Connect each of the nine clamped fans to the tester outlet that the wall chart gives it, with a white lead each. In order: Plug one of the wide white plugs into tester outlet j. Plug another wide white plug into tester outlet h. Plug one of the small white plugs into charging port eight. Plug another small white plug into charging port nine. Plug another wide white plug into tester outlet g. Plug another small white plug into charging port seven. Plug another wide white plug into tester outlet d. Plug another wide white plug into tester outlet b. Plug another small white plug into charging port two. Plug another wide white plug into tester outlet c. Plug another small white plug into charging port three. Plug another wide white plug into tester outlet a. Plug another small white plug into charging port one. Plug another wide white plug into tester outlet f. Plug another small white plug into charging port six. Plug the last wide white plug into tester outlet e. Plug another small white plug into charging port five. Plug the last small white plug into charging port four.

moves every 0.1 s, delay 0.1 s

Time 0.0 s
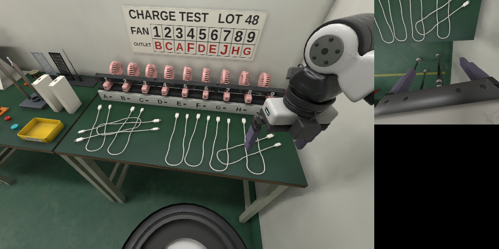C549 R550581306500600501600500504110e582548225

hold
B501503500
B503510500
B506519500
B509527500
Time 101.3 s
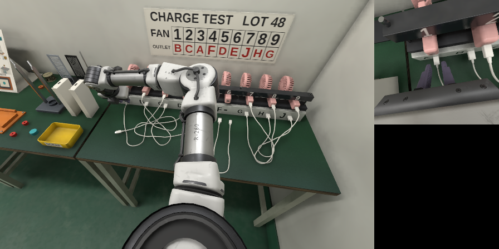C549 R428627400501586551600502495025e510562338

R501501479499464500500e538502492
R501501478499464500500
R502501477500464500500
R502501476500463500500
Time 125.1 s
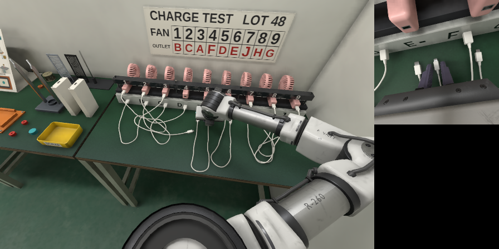C549 R525637380505586550599501488021e582569286

hold
hold
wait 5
R501492500
R504481500
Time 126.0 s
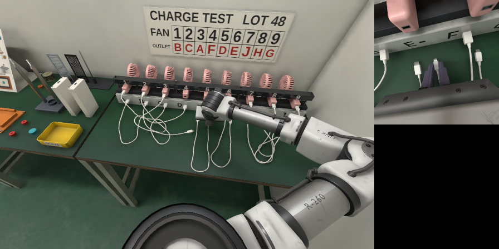C549 R525637380505586551599501488011e582569286

R513469500500501500500e504481486
R523465499e505479480
R531466498501502500500e506482475
R534471499501502500500e506487475
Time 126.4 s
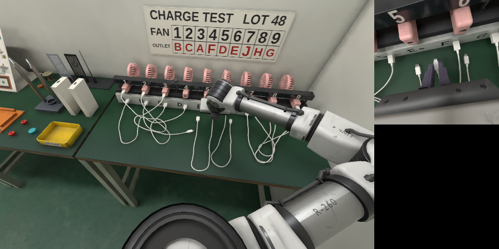C549 R530626379506586550599501488011e583562281

R529478501501502500500e504492482
R522485504e503495488
R513493505
R507499506
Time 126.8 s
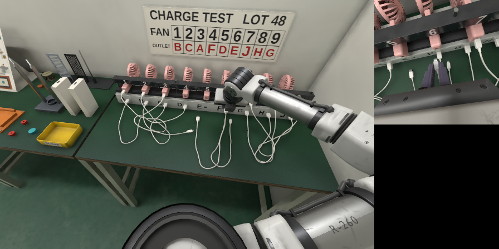C549 R542616380507585552599501485011e585558273

R502501505
R501501503
hold
hold
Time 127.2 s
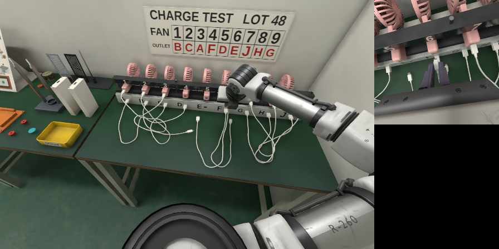C549 R544616381507585551599501485011e585559274

hold
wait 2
R500501505
R501501509
R501501511
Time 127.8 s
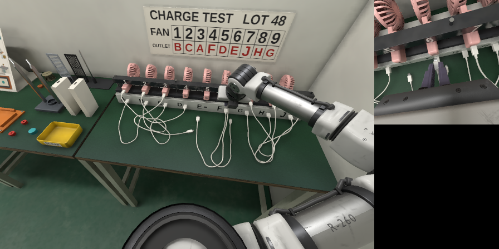C549 R544616383507585552599501485011e584559274

R501500510
R502500510
R502500512
hold
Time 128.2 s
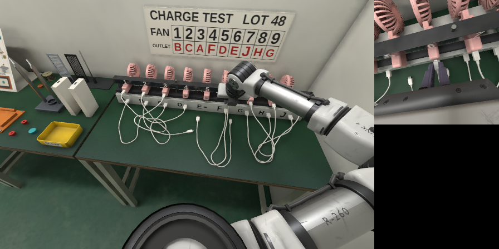C549 R544616386507586550599501485011e584560278

hold
R500500503
R500500500e501498496
R500500499
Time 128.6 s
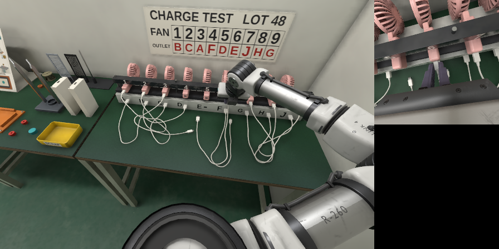C549 R544616387507586551599501485011e583560278

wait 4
R500500499
hold
hold
R500500499500501500510
hold
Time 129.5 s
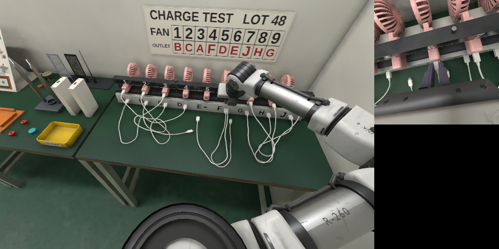C549 R544616386507585552599501485011e584559277

R500500499500500500500
hold
hold
hold
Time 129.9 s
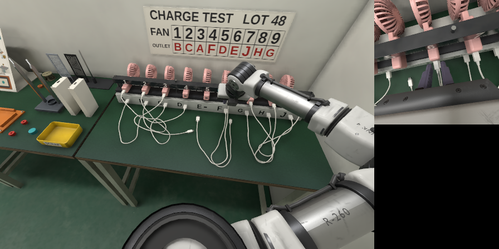C549 R544616386507585552599501485021e584560277

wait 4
R500500501
hold
hold
hold
R499489494
R496479487
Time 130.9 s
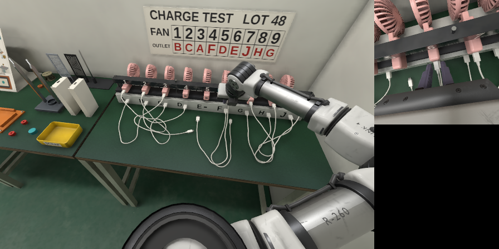C549 R544616386507585552599501485021e584560277

R483477479e499483489
R467485476499499500504e497483496
R453504481499498500500e494491511
R447522488499498501500e492502525
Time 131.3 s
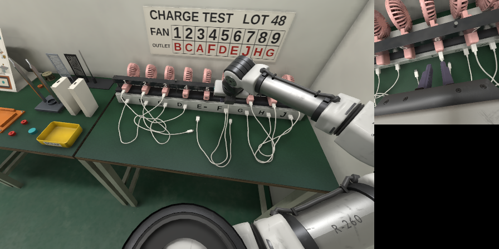C549 R537608379507585552599501485021e583554274

R449532493498498501500e490507532
R456532495499498500500
R470529498499498500500
R484524501
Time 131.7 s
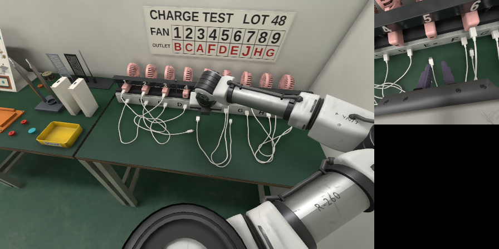C549 R516619375505586550599501488025e579556286

R494516502
R498509501
R500503501
hold
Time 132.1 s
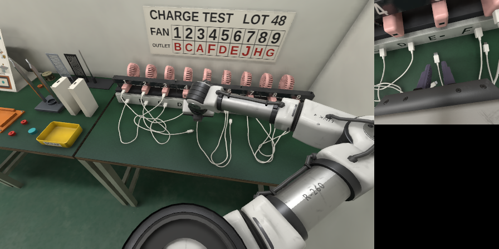C549 R512626375504587550599501489025e578560290

hold
hold
hold
R501507506e498501504
R501513511
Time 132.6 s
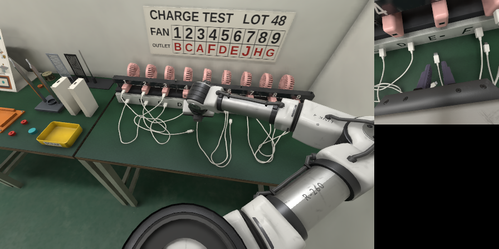C549 R512627376504587550599501489025e578560290

R501519513
R501521510
R501518507
R500513503
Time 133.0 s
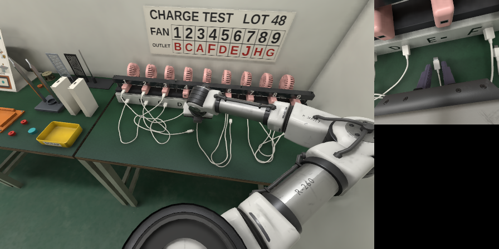C549 R513635381504587550599501489025e577564294

R500506501
hold
hold
R500502500500500500475
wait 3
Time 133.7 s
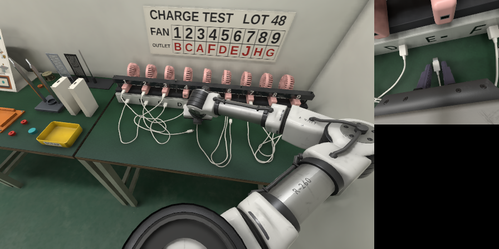C549 R513637381505586550599501489025e577567295

hold
hold
hold
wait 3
R501490500
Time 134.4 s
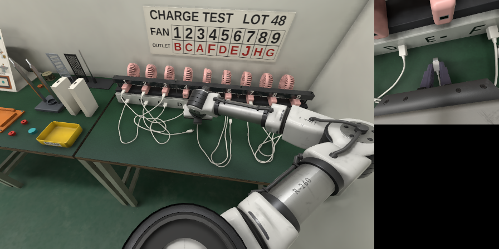C549 R513637381505586550599501489015e577567295

R505479502500501500500e501485496
R515478506501503500500e503484492
R522488509501503500500
R518499510500502500500
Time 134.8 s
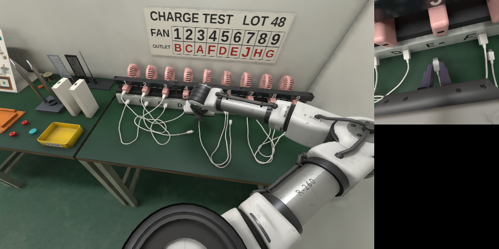C549 R516632382506586551599501487015e577564293

R509502510
R503503507501501500500
R501503504
hold
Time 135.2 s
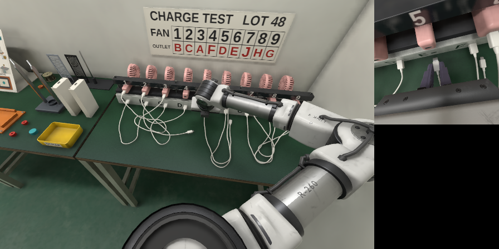C549 R521631386507586551599501485015e578564292

hold
hold
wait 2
R500500504
R500499509
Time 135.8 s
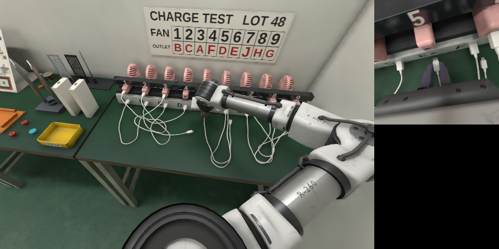C549 R521632387507586551599502484015e578565293

R501500511
R502500511
R502500511
R502500512
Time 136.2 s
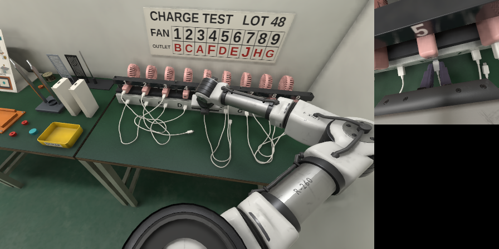C549 R521632390506586551599502485015e577566295

R502500511501500499500
R501500507
R501500503e500498500
R500500499e501498498
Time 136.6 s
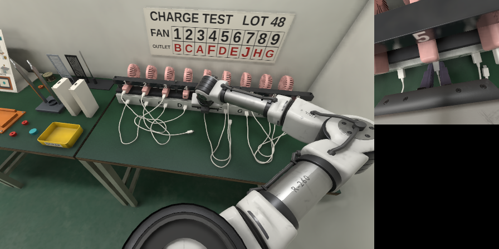C549 R521632392507587550599501484015e576566297

Re501498498
R500500499
hold
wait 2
R500500500499500500510
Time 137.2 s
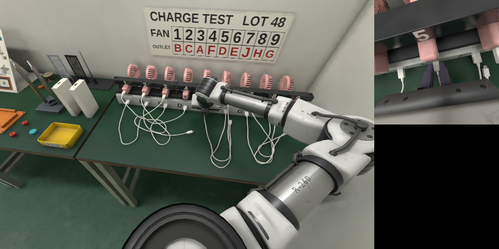C549 R521632392507586551599501485015e576565296

hold
hold
hold
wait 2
R498489493500501500500
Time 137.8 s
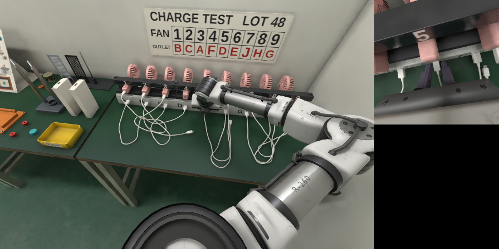C549 R521632392507586551599501485025e576565296

R495480485500505500500
R487480477500516500500e494483504
R479487473500527500496e485484518
R473492471500533500500e477487529
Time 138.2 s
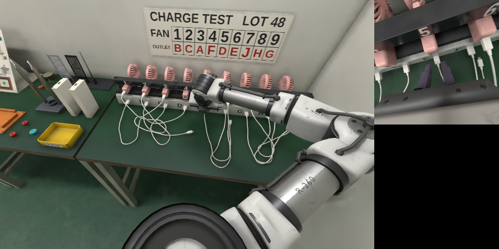C549 R519626386512586549597501474025e575561296

R472494470499536500500e473491534
R471495469499537500500e468495537
R471495469499537500500e466499536
R473497470500535500500e467498531
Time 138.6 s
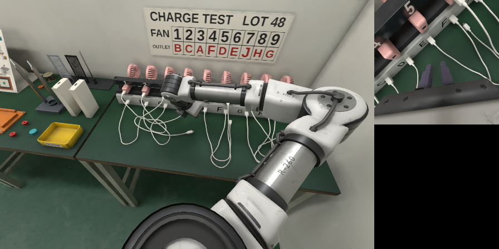C549 R507623373534587537572501431021e565557308

R476500473500532500500e467487525
R484508480499523500500e475490517
R492516488499514500500e486501511
R498516495499507500500e495507506
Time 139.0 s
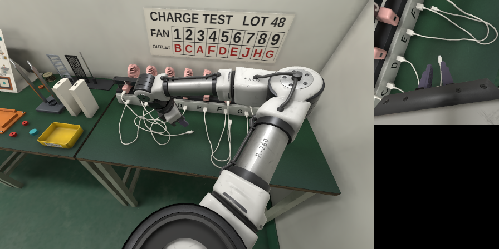C549 R497624362546587518536501407021e552554319

R500509499e499506503
hold
R500501500
hold
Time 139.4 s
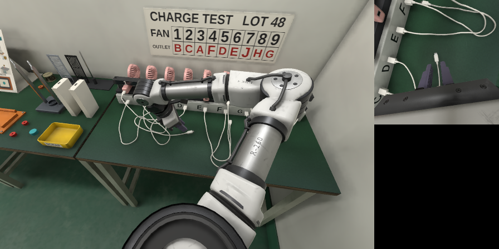C549 R497628361547587515530500405021e551556321

hold
hold
R506506502
R512513504500501500500
R514519504500502501500
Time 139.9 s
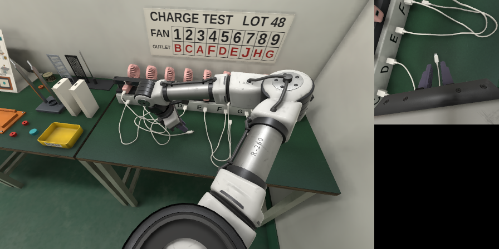C549 R498630361547587515530500405021e551557320

R512521503501502501500
R507519502501501500500
R503514501e498504502
Re499501501
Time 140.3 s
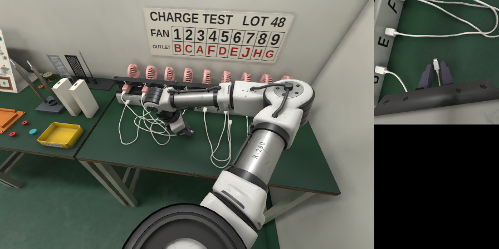C549 R503638363547587514528501404021e554561319

R500503500
hold
R500503500500500500479
hold
hold
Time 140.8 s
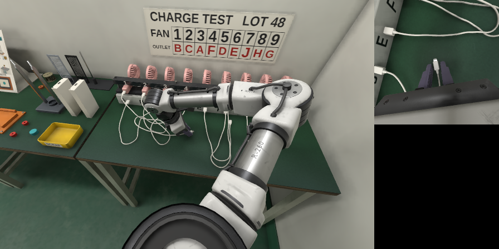C549 R503639363547587514527501404021e554562320

hold
hold
hold
hold
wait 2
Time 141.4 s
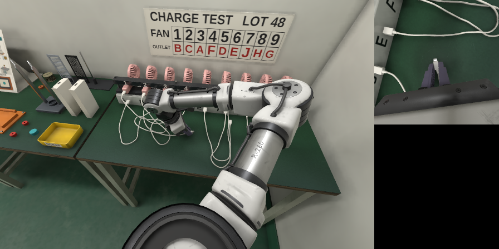C549 R503639363547587514527501404011e554562320

hold
R501491502500498501500
R503479504500495501500
R508473509500486500500e510479486
R514475515500476499500
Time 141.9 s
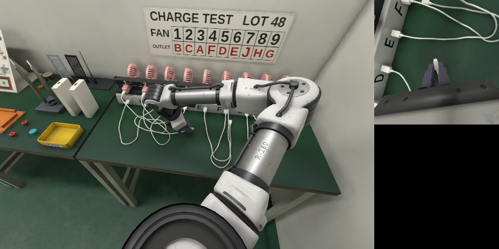C549 R504633363546587517533501406011e555559318

R517479519500469500500
R518482520500466500500
R518483520500466500500e527490465
R517484520500466500500e526492464
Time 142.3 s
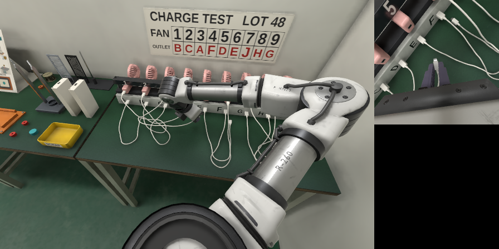C549 R511624371534587536571501430011e564553307

R516485518500466500500e524498465
R515486517501468500500e522503468
R513490516501474500500e516505476
R510493515500481500500e510505485
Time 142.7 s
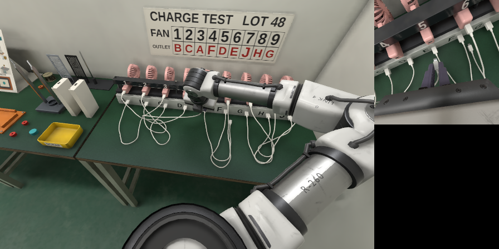C549 R517618379514587548595501470011e574551293

R507498513500488500500e505506494
R504500510500494500500e501503500
R502501507500498500500
R500501504
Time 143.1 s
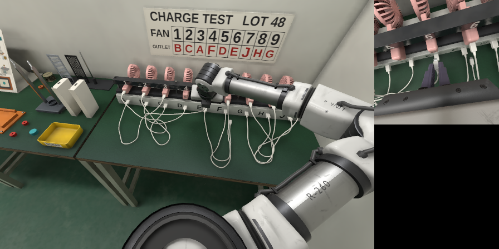C549 R520617384507587550599501485011e577553289

hold
hold
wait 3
R501500504
R502501509
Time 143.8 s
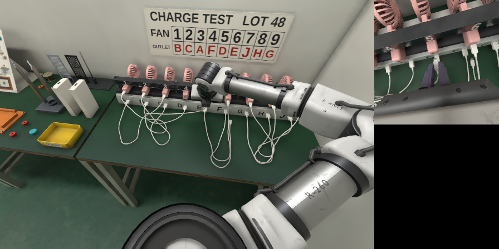C549 R520617385506587550599501485011e577553290

R502501511
R502500510
R501500510
R502500511
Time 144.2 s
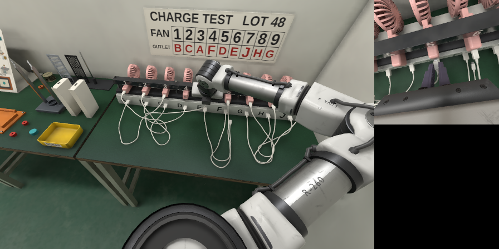C549 R521617388506587549599501485011e576554292

R502501510
hold
R501500502
R500500499
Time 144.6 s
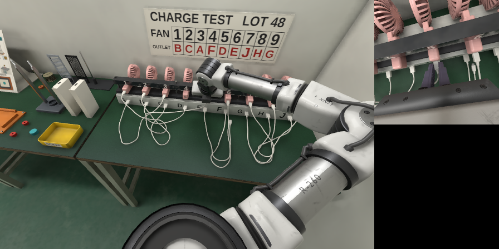C549 R521617390506587548599501485011e575555294

R500500498
hold
hold
R500500500500500500510
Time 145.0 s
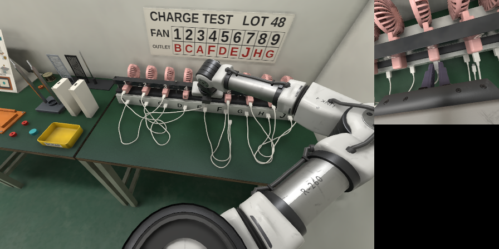C549 R521617390506586550599501485011e576555293

hold
hold
hold
hold
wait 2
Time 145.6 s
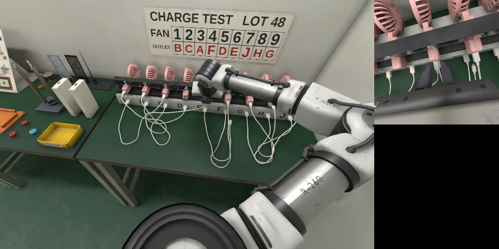C549 R521617390506586550599501485021e576555293

hold
R500489494e500490494
R501477486e503484486
R510469476500498500500e509482471
R523469468500495500500
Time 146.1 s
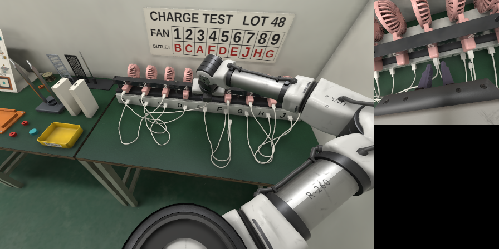C549 R521611386506586550599501485021e576552290

R540480466499492500500
R551493467499490500500
R554509472500490501500e519522442
R548523478500491500500e514525453
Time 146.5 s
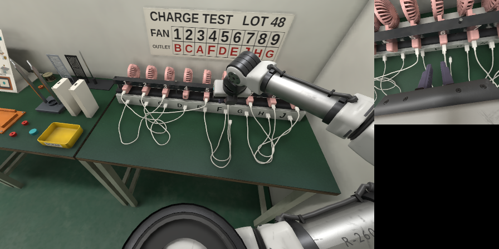C549 R539604372500586550600501497021e584551268

R530538492500494500500e509527478
R513548504500497500500e505528501
R502544509e503521509
R500532507
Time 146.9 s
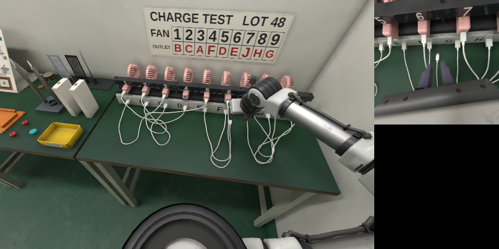C549 R550621369496586550600501505021e588563257

R500518504
R500510502
R500504501
hold
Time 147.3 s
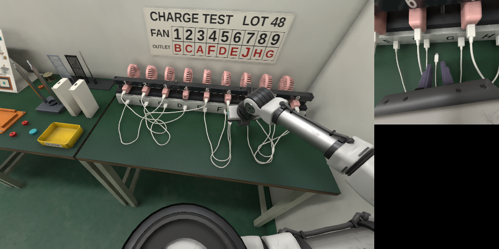C549 R550628371496586550600501505021e589568260

hold
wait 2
R499506506500499500500
R499513512
R498519514500499500500
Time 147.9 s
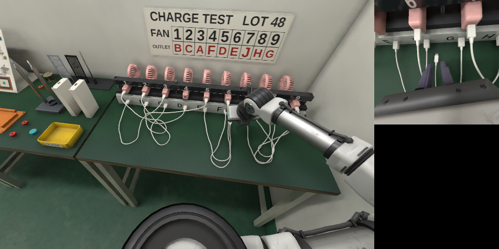C549 R550629372496586551600501505021e589568261

R499521511500499500500
R499518507
R500513503e499503505
R500506501e500500501
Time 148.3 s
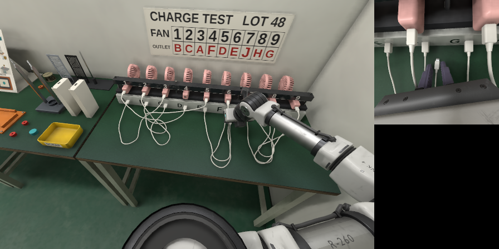C549 R549637377495586550600501507021e588574266

R500502500
hold
R500502500500500500479
hold
